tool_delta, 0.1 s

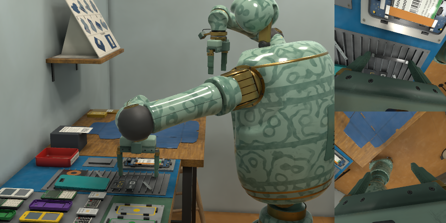R 204 255 1849, 0 100 0, 52 0 85, 110. L -90 529 1402, 0 100 0, 100 0 -9, 105. Base. Camera 548, 0 23 97, 100 -1 0

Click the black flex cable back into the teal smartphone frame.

R500500500 L500501502500500500488 B500500500
